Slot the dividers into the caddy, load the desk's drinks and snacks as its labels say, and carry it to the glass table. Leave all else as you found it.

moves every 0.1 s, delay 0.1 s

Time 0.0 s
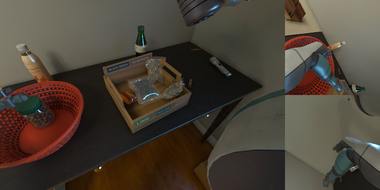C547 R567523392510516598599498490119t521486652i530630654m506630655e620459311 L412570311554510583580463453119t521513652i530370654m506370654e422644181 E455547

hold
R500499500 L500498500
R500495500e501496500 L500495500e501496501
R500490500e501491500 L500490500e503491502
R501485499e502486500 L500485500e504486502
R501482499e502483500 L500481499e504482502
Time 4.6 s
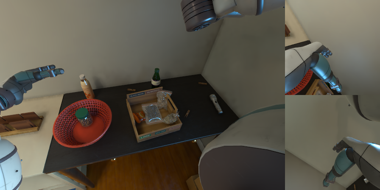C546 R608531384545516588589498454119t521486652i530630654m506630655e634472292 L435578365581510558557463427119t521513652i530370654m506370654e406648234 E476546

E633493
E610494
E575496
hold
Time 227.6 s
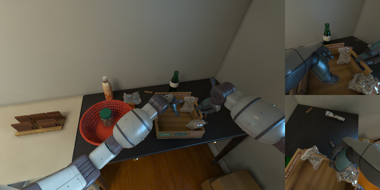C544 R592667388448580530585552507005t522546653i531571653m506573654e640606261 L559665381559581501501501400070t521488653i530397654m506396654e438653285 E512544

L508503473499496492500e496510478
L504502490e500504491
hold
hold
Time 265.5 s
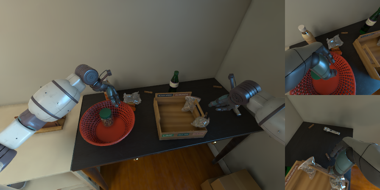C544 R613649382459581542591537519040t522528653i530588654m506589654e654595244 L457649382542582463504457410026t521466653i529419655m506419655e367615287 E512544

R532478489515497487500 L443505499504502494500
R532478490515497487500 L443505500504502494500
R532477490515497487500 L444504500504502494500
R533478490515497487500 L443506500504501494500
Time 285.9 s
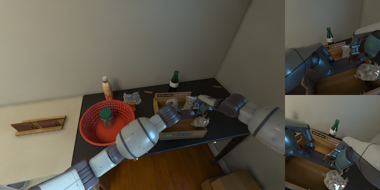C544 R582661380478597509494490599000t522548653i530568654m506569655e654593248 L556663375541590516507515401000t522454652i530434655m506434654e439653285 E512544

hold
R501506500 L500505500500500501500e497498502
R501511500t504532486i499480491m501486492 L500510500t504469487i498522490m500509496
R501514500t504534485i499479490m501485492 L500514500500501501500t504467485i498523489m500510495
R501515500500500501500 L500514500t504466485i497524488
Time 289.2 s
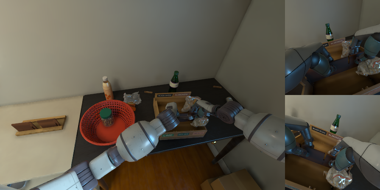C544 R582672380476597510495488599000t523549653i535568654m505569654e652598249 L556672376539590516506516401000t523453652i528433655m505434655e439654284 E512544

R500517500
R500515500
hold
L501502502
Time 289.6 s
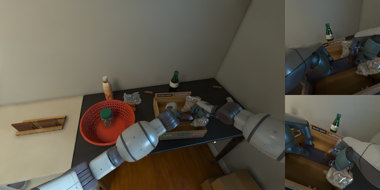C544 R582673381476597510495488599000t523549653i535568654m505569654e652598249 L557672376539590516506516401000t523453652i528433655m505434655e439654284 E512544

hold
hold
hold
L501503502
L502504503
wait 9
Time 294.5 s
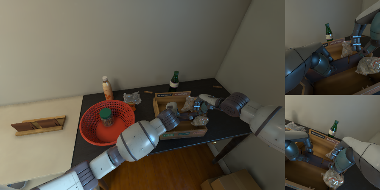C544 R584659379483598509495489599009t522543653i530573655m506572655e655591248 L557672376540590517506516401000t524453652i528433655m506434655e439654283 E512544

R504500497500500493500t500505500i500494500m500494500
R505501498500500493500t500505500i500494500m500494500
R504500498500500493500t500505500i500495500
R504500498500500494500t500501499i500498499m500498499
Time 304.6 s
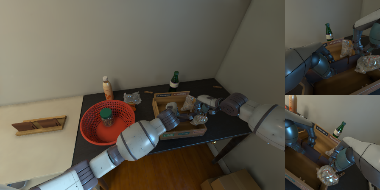C544 R587664383492599511473487595000t520548652i530562654m506561652e655590253 L557672377539590516506515401020t522463653i530422655m506422654e439653285 E512544

R501530497
R501532496
R501534496
Rt501503499m500503502
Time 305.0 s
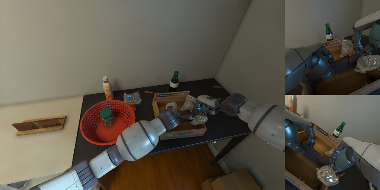C544 R587664384492599512473486595000t520548653i530561653m506560652e654590253 L557673377540590516506515401020t522463653i530422655m506422654e439653285 E512544

R501534496i501504501
Rt501503499
Ri501504502
hold
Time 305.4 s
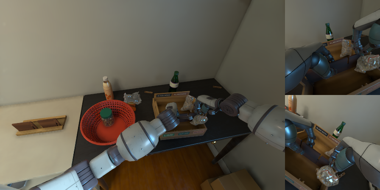C544 R587664384492599512473486595000t520547652i530561652m506559651e654591253 L557673377539590516506515401020t522463653i530422655m506422654e439653285 E512544

Rt500502499
R501534495i501505502
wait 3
R501533495
R501529495
R501524495
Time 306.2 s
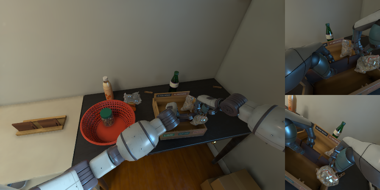C544 R587664384492599512474486595000t520547652i530560652m506560651e654591253 L557672377540590516506515401020t522463653i530422655m506422654e439653285 E512544

R501520495i501505502
R501515495
R500510496
R500506497
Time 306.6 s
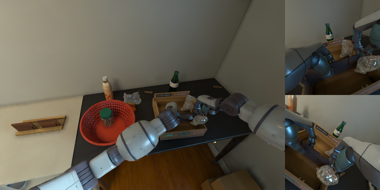C544 R587664382493599511473488596000t520548652i531563653m506562653e654590251 L557672376539590516506515401020t522463653i530422655m506422654e438653284 E512544

R500501497t501507498i500498500m500499501
R500497498t503520493i499489496m500495498
R499491499t504530486i498481490m501490495
R499487499t503523490i499485493m501493496
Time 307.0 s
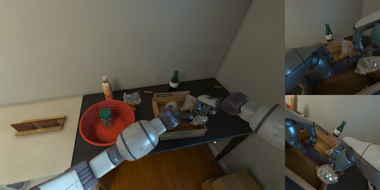C544 R587662381494599509473489596000t520553651i531563654m506562653e655589251 L557671376539590517506516401020t522463653i530422655m506422654e438653284 E512544

R500483499t503515493i502490495m500496497e504489501
R500479499t502507497i503494498m500498499
R499475499t500499499i498502500m499500500
R499476499t500494501i498505502m500502501
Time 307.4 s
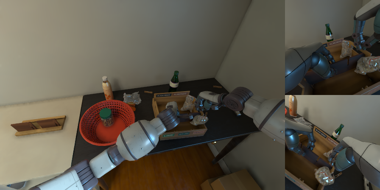C544 R587652381494599510473489596000t520554650i533563653m506562653e657584251 L557671376539590517506516401020t522463653i530422655m506422654e438653284 E512544

R500487499t500495501
Ri500502501
Rt500504499i499495498m500499499
Rt500492502i499501500m500501501
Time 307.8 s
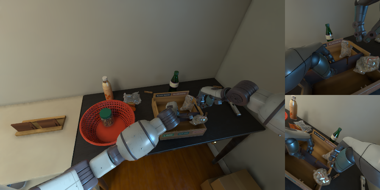C544 R587647381494599509473489596000t520549651i532567655m506564654e657582251 L557672376539590517506516401020t522463653i530422655m506422654e438653284 E512544

Rt500495502i499501501
Rt501496502m500501501
R499503499t501501501i500499500
R499504499t501503501
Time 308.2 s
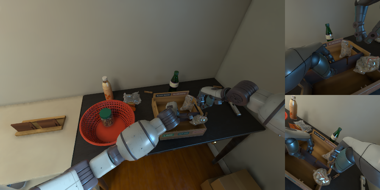C544 R587647381494599509473489596001t520545653i531567655m506565655e657582251 L557672376539590516506516401020t522463653i530422655m506422654e438653284 E512544

Rt501503500i500499499
Rt500504500i499499500
Rt501505498i499496499m500498499
Rt502517494i499488495m501494497
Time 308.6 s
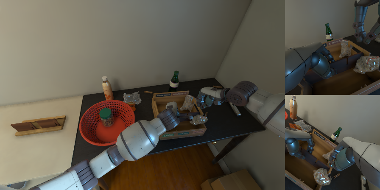C544 R587647381494599509473489596000t521548653i530565655m506565655e657583251 L557672376539590516506515401020t522463653i530422655m506422654e438653284 E512544

Rt504529487i499479490m501490494
Rt503520492i499485494m501494497
Rt502512495i501491496m500498499
Rt502504498i502495498m500501500
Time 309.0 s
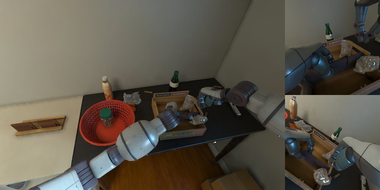C544 R587647381494599509473489596000t520552652i529563654m506561653e657583251 L557672376539590516506515401020t522463653i530422655m506422654e438653284 E512544

Rt501497500i500501500m499502501
Rt500497500i500501500
Rm500501501
hold
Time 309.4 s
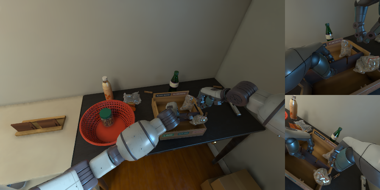C544 R587648381494599509473490596000t520549651i531564654m505563654e657583251 L557672376539590516506515401020t522463653i530422655m506422654e438653284 E512544

Rt502512496i499492497m501497498
Rt504525490i499483493m501492496
Rt505530486i499480490m501490495
Rt503522490i498486493m500493496
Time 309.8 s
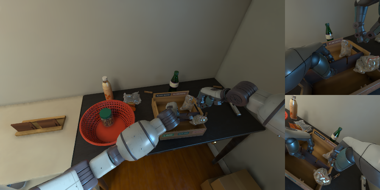C544 R587648381494599509473490596000t520553650i532562653m506561653e657583251 L557672376539590516506515401020t522463653i530422655m506422654e438653284 E512544

R500501500498500499500t502513495i499493497m500500499 L500496500
R499501500493501497500t501481505i503523506m499528506 L500486500
R498500501489501496500t498448505i501554504m497558505 L500478501
R497501501488501496500t498437502i501559500m499560501 L500476501
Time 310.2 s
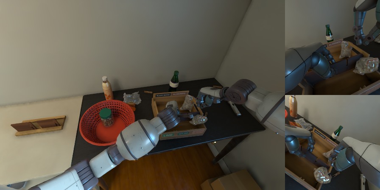C544 R586648380497600501474498596034t519535655i533588660m505590659e655582255 L557667376539590517506516401020t522463653i530422655m506422654e439653285 E512544

R498502501488502496500t501453497i498537495m501538496 L499479508498501501500
R498501501488502495500t502474495i497524494m502517496 L499482518497502501500e503487523
R499500502488502495500 L498487529495503502500
R498502502488501495500t501496499i499508497 L497494535494504502500
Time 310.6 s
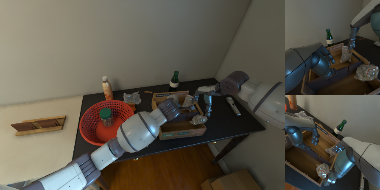C544 R586648380503599484477516596119t520486651i531629654m505630655e651581264 L556659383538592512503512401020t522463653i530422655m506422654e440648294 E512544

R498503501488501496500 L498498537493505502500
R498502501489502496500 L498499537493504502500
R498500502489502496500e487493523 L498504534494504502500
R498502501488502495500 L498516527496503502500
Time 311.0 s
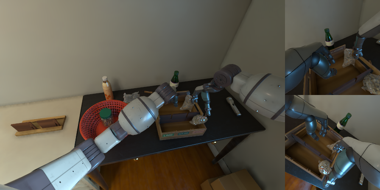C544 R585649380508595468480533592119t521485651i531630653m505630655e647579273 L555660397535594501497502400020t522463653i530422655m506422654e444641305 E512544

R498501502488501495500t501501501i499500501 L498526518498502501500
R498502501488501495500 L498533508e500503498
R499501501489501496500 L499529501500500500500e498505495
R498501501489502496500 L500515499
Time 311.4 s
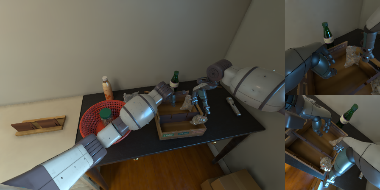C544 R585649379513587453485549586119t521486652i530629654m505630655e640578282 L555671402534594498495499400020t522463653i530422655m506422654e445640305 E512544

R498501501489502495500
R499502501488501495500
R498503501488501496500
R498502502489501496500
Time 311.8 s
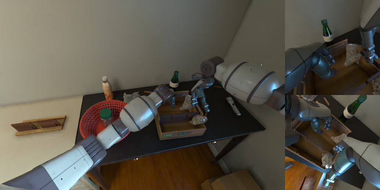C544 R584650379516577438490563577119t522486652i530629654m505630655e633577291 L555672402534594498495500400020t522463653i530422655m506422654e445640305 E512544

R499501502491501496500
hold
hold
R500500499
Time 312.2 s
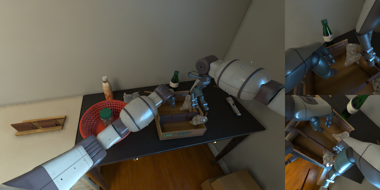C544 R584650379518571432493570571119t522486652i530629654m505630655e628577295 L555672402534594498495500400020t522463653i530422655m506422654e445640305 E512544

hold
hold
L499501500
R500499501 L498501498
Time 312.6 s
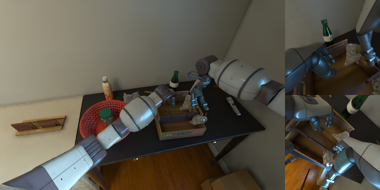C544 R584650379518571432493569572119t522486652i530629654m505630655e628577295 L555672402534594498495500400020t522463653i530422655m506422654e445640305 E512544

hold
hold
R500500500
L500501500
hold
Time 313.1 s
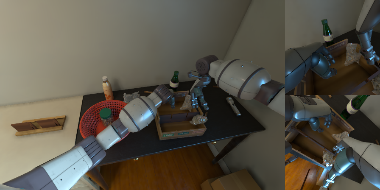C544 R584650379518571432493569572119t522486652i530629654m505630655e628577295 L554672401534594498495500400020t522463653i530422655m506422654e444641305 E512544

R500506500 L500506500t500496500i500504500m500503500
R500517500 L500514500t500495500i500506500m500505500
R500526500 L500521500t500495500i500506500m500505500
R500529500e495510501 L500523500t499495500i500506500m500505500
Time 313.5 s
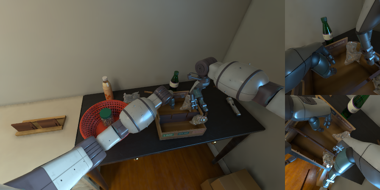C544 R584656379518571432493570571119t522486652i530629654m505630655e627580295 L554677401534594498495500400011t522458653i530427655m506426654e445642303 E512544

R500528500e495508501 L500522501t499496500i500506500m500505500
R500528499 L499522500t500495500i500507500m500505500
R500527499 L499519500t500495500m500505500
R500525500500500500500 L500515500t500495500m500505500
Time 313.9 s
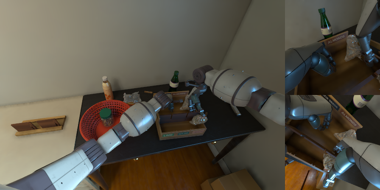C544 R584667379518571432493570571119t522486652i530629654m505630655e625584296 L554686401534594498495500400000t521453653i530434655m506432655e445643301 E512544

R500522500499500500500 L501512500t500499500i500502499m500501500
R500518501 L500511500t501491497i499507497m500503499
R501515500499500500500 L500510500t502479492i499514494m501507497
R501514500498500500500 L499511499t503475490i499517493m501508497
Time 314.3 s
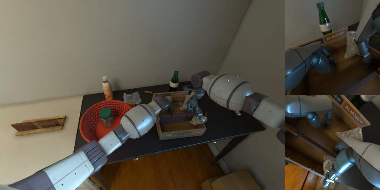C544 R584675380518570431493571570119t522486652i530629654m505630655e621588297 L554690402534594498495500400000t521449653i530436654m506437653e446644300 E512544

R501512498497500499500 L499514498t503483494i500512495m500503499
R501506496496500499500 L499517498t502492497i500507498m500499501e499502498
R502501495496500500500 L499518498t500500499i500501499m499496503e499502498
R502500495495500500500 L499517498t500500499i500501499e499503497
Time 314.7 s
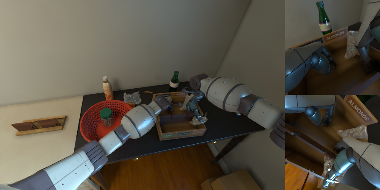C544 R585678378519566427494575566119t522486652i530629654m505630655e619589299 L555691403534594499494501400000t521449652i531436655m506441649e447644302 E512544

R502500495495500500500 Lt501487495i499509496m500498503
R502499496495500499500 Lt503474489i499518492m500501501
R502498496496500499500 Lt504467484i498522489m500504499
R502498495495500499500 Lt504468485m500503500
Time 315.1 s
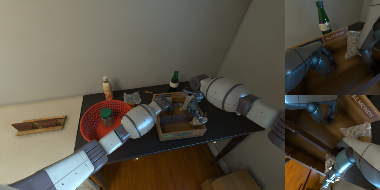C544 R585678375519561423494579562119t522486652i530629654m506632654e618590299 L555691402534594498494500400000t522446651i534438654m506443648e447644302 E512544

R503498496496500500500m500498500
R502499498m500497500 Li497523489
hold
Rm499496501
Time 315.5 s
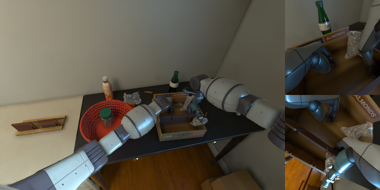C544 R585677374519559422494580559119t522486652i530631653m506632654e618590299 L555691402535594498494500400000t521445651i531435655m506443648e447644302 E512544

Ri501498501m499496501
Rm499495501
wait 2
Ri500498501m499495501
hold
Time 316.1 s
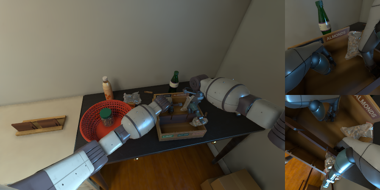C544 R585677373519559422494581559119t522486652i530630653m507631654e618590299 L555691402535594498495500400000t521445651i531435655m506444648e447644301 E512544

Rm498495501
Ri499498501
hold
hold
Rm498495501
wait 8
Ri501499500
Rm498495500
hold
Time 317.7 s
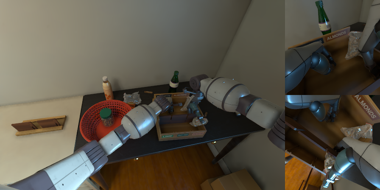C544 R585677373519559422493580559119t522486652i530629654m506630655e618590299 L555691402535594498495500400000t521445651i531435655m506444648e447644301 E512544

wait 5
Ri499498500m498496501
Ri499496501
Ri499495501
Ri500492502
Ri500491503
Ri500489503
hold
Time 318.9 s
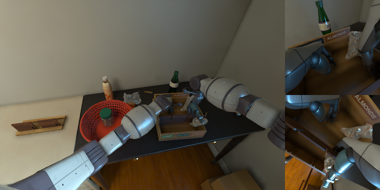C544 R585677373519559422493580559119t522486652i530626655m506629655e618590299 L555691402535594498495500400000t521444651i531435655m506444648e447644301 E512544

hold
Ri499490502
Ri499490502m498498500
Ri499489502
R502500501i500488502
R501500504502501499500i500488502m498499500
R499501508505501499500
